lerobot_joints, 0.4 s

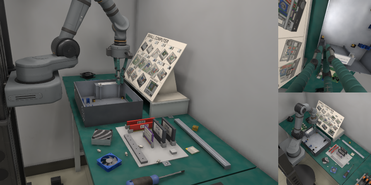R joints -32 21 16 127 -11 43 -149, 469 140 102, 0 0 -100, -52 -85 0, 13. Torso joints 717. Base. Camera 104 -1002 491, 37 86 -35, 93 -37 5
{"j1.pos": -32.1, "j2.pos": 20.6, "j3.pos": 15.7, "j4.pos": 126.8, "j5.pos": -11.0, "j6.pos": 43.4, "j7.pos": -148.5, "grip.pos": 10, "t1.pos": 716.5, "forward.pos": 0.0, "left.pos": 0.0, "turn_left.pos": 0.0}

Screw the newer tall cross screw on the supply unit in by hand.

{"j1.pos": -35.4, "j2.pos": 25.4, "j3.pos": 16.1, "j4.pos": 126.2, "j5.pos": -11.2, "j6.pos": 43.7, "j7.pos": -126.6, "grip.pos": 6, "t1.pos": 716.5, "forward.pos": 0.0, "left.pos": 0.0, "turn_left.pos": 0.0}
